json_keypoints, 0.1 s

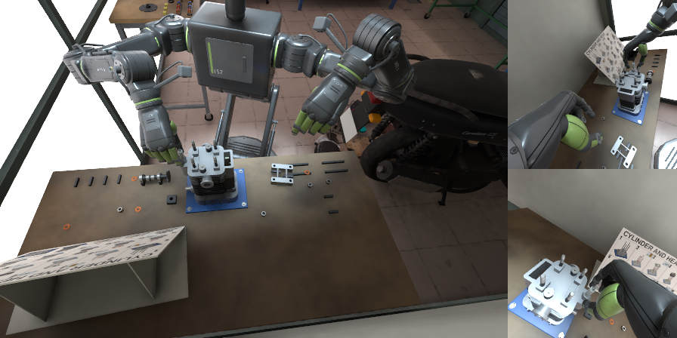R 508 -10 1001, -6 19 -98, 91 41 3, 14, tips 14 26 125, 15 67 126, 6 43 75, -10 40 66, -22 39 60. L 404 273 1090, -8 -24 -97, -94 34 -1, 17, tips 15 -24 125, 15 -69 125, 6 -43 75, -10 -40 66, -21 -39 60. Base. Camera 822 246 1498, -54 -10 -83, -24 97 3
{"right": {"points": [514.7, -32.7, 1118.6, 492.3, -16.7, 1000.5, 523.7, -2.6, 1001.5], "thumb": [14.4, 26.1, 124.7], "index": [14.8, 67.5, 125.9], "middle": [5.9, 43.5, 74.6], "ring": [-9.6, 40.3, 66.2], "little": [-21.5, 38.9, 59.9]}, "left": {"points": [413.2, 302.1, 1205.5, 386.1, 279.2, 1089.4, 421.0, 266.5, 1089.7], "thumb": [14.8, -24.2, 124.8], "index": [15.0, -69.3, 125.0], "middle": [6.2, -43.4, 74.6], "ring": [-9.9, -40.4, 66.0], "little": [-21.3, -38.9, 59.5]}, "base": [0.0, 0.0, 0.000]}

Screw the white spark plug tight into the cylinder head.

{"right": {"points": [517.0, -45.8, 1109.4, 491.0, -15.1, 995.0, 523.9, -4.3, 995.7], "thumb": [14.5, 26.0, 124.7], "index": [14.5, 68.0, 125.9], "middle": [5.7, 43.3, 74.6], "ring": [-9.6, 40.4, 66.4], "little": [-21.4, 38.9, 60.0]}, "left": {"points": [413.2, 302.2, 1205.5, 386.1, 279.3, 1089.3, 421.1, 266.6, 1089.6], "thumb": [14.4, -24.7, 124.0], "index": [14.8, -69.5, 125.0], "middle": [6.1, -43.4, 74.7], "ring": [-10.0, -40.4, 65.9], "little": [-21.5, -39.3, 59.3]}}
